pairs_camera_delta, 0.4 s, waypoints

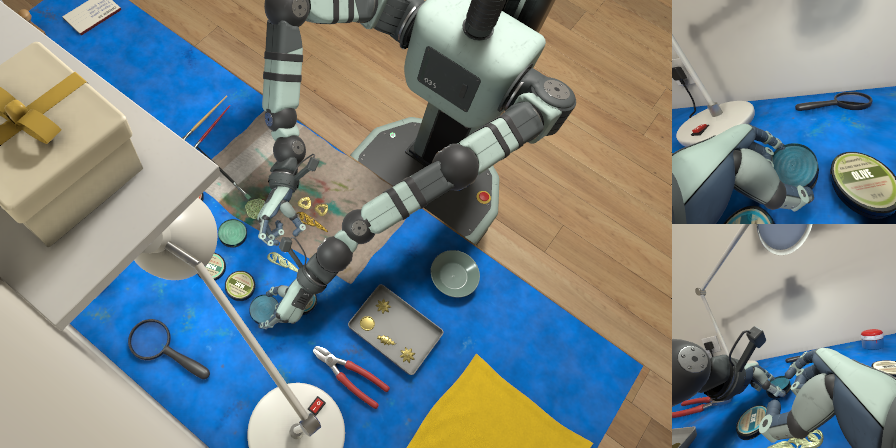R -99 38 1289, 42 91 3, -82 39 -42, 21, tips 14 16 90, 14 63 90, 5 37 61, -8 34 55. L -144 177 1302, -66 21 72, 18 -89 42, 37, tips 13 -7 105, 13 -75 106, 5 -38 53, -8 -35 47. Camera 1291, 6 -41 -91

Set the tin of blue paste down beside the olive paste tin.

R: position x=-4 y=-9 z=+23 rotation rx=+17.9 ry=-14.7 rz=-4.1 grip=+5 thumb thumb_x=+0 thumb_y=-3 thumb_z=+0 index index_x=+0 index_y=+3 index_z=+1 middle middle_x=+0 middle_y=+0 middle_z=+2 ring ring_x=+0 ring_y=+0 ring_z=+0 | L: position x=-1 y=+5 z=+12 rotation rx=-0.1 ry=-0.4 rz=-0.2 grip=-15 thumb thumb_x=+1 thumb_y=-18 thumb_z=-2 index index_x=+1 index_y=+18 index_z=-1 middle middle_x=+0 middle_y=+0 middle_z=+0 ring ring_x=+0 ring_y=+0 ring_z=+0
